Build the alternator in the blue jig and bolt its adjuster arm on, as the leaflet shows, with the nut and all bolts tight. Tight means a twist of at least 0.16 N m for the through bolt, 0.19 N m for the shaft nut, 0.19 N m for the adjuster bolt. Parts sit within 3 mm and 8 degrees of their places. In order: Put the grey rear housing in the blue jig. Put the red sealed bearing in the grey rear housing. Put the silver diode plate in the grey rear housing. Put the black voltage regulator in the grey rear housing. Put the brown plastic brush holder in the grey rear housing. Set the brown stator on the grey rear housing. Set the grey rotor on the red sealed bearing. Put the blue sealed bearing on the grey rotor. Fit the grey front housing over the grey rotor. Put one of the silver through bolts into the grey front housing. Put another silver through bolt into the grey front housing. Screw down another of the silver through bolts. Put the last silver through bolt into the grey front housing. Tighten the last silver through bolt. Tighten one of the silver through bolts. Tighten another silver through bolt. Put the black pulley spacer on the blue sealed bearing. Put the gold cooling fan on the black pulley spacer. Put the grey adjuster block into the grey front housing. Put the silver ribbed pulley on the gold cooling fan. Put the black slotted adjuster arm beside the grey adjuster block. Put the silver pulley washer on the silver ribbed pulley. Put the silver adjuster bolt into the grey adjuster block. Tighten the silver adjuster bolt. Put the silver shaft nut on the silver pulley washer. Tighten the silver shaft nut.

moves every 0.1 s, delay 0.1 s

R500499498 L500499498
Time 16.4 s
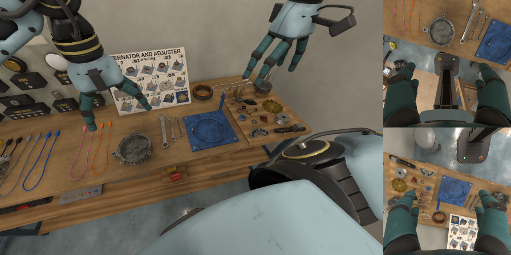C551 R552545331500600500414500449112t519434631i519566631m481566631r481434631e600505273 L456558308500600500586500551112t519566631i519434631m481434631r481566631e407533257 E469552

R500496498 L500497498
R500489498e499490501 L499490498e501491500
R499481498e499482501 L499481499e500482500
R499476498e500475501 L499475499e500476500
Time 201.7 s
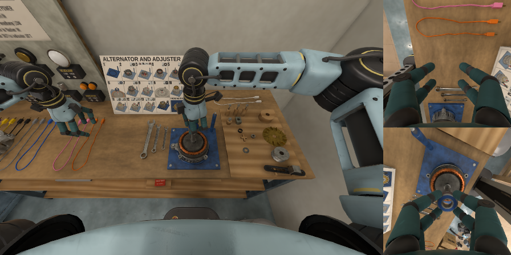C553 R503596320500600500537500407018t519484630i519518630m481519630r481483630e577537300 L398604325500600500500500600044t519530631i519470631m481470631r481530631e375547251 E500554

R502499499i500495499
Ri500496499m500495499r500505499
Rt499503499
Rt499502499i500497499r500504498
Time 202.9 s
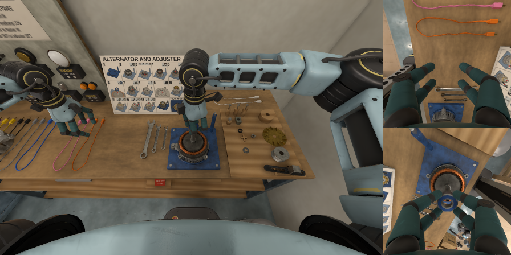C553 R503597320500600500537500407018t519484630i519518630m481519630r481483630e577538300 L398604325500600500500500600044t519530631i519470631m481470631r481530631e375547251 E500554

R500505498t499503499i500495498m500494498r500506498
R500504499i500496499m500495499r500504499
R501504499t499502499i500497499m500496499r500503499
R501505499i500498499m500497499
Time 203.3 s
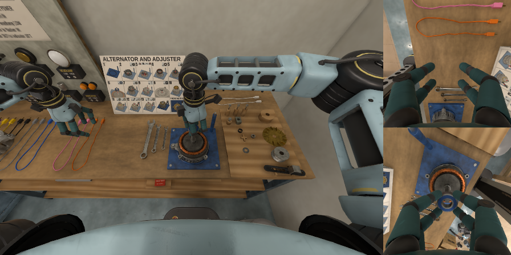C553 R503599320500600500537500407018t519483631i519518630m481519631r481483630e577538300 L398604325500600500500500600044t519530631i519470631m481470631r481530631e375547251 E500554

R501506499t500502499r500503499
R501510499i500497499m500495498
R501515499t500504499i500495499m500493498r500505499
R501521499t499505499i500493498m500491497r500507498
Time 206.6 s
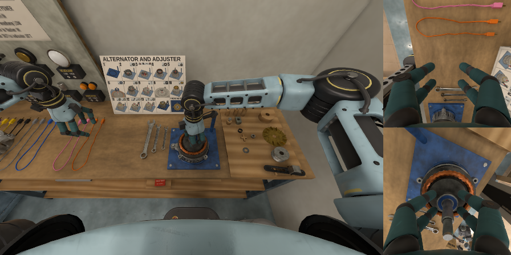C553 R503617320500600500537500407038t519473631i519527631m481527631r481473631e576547302 L398604325500600500500500600044t519530631i519470631m481470631r481530631e375547251 E500554

R501481499
R501468498
R502458498
R501453499
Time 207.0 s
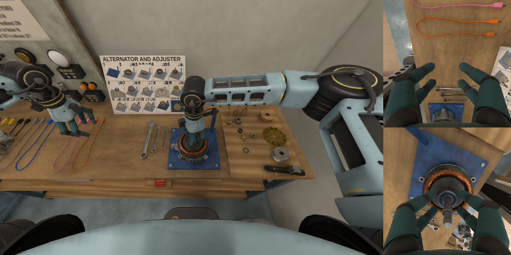C554 R503612320500600500537500407038t519473631i519527631m481527631r481473631e576545301 L398604325500600500500500600044t519530631i519470631m481470631r481530631e375547251 E500554

R501457499
R501466499499499500500
R501478499
R501488499
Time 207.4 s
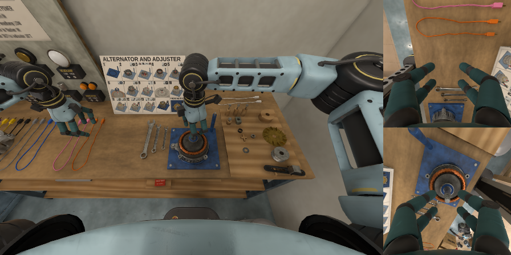C553 R503598320500600501538501407038t519473631i519527631m481527631r481473631e577539300 L398604325500600500500500600044t519530631i519470631m481470631r481530631e375547251 E500554

hold
hold
hold
hold
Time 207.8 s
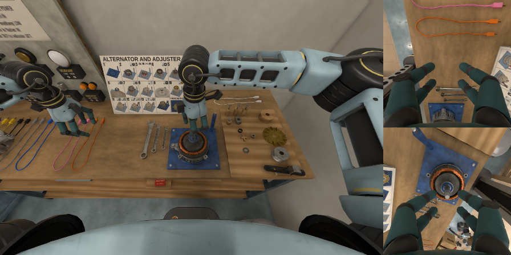C553 R503595320500600500538500408038t519473631i519527631m481527631r481473631e577537300 L398604325500600500500500600044t519530631i519470631m481470631r481530631e375547251 E500554

R501494499t500492500i500508500m500508500r500492500
R503487499500501500500
R511479497500503500500
R522476495500505500500
R541481491500509500500e537490485
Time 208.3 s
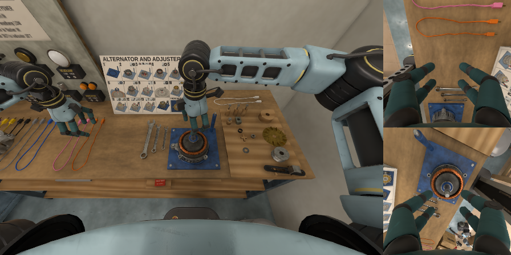C554 R504592320500600500537500407051t519466631i519534631m481534631r481466631e578536300 L398604325500600500500500600044t519530631i519470631m481470631r481530631e375547251 E500554

R558489487500513500500
R572496485500516500500
R576499484499517500500
R568501485499515500500
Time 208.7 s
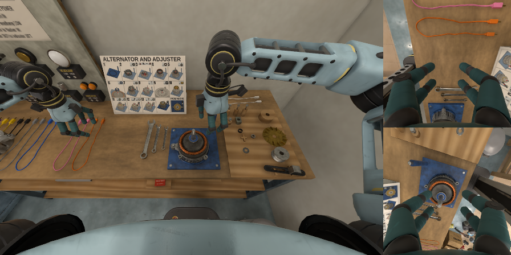C553 R520587317499600501525501403053t519465631i519535631m481535631r481465631e593534293 L398605325500600500500500600044t519530631i519470631m481470631r481530631e375547251 E500554

R554504487499512499500
R535507491499508499500
R519509495
R508508498
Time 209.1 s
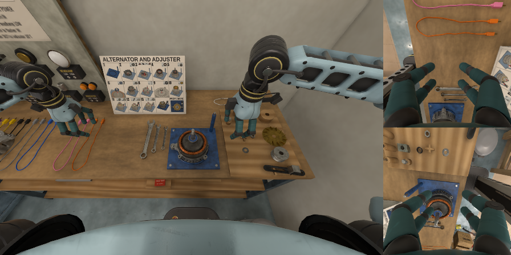C553 R538588313499600501510501401053t519465631i519535631m481535631r481465631e609537282 L397604325500600500500500600044t519530631i519470631m481470631r481530631e375547251 E500554

hold
hold
hold
hold
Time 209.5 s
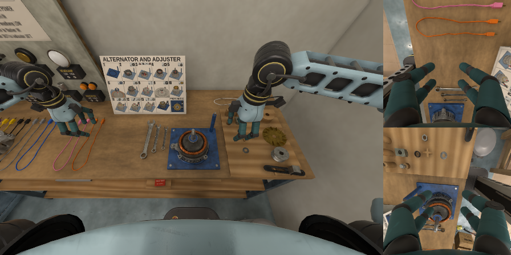C553 R540590313500600500509500400053t519465631i519535631m481535631r481465631e610538280 L397605325500600500500500600044t519530631i519470631m481470631r481530631e375547251 E500554

B500503500
B501511500
B501523500
B501535501
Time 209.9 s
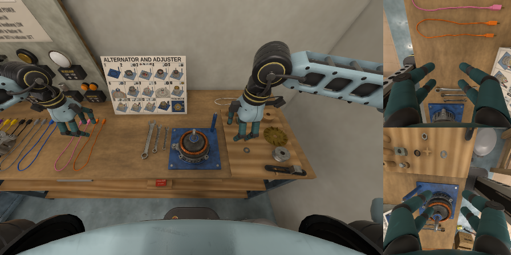C553 R540590313499600500509500400053t519465631i519535631m481535631r481465631e609538281 L397604325500600500500500600044t519530631i519470631m481470631r481530631e374547251 E500554

B502545501
B503552501
B503555501
B502555501
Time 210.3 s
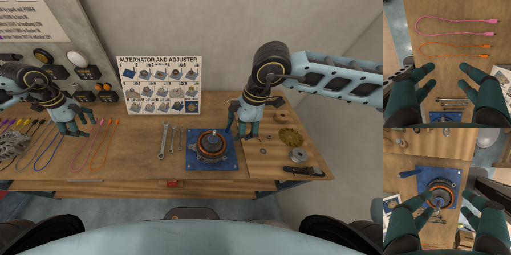C553 R540590313500600500509500400053t519465631i519535631m481535631r481465631e613538281 L397605325500600500500500600044t519530631i519470631m481470631r481530631e378547251 E500554

B502552501
B502547501
B502539501
R503500499 B501529500
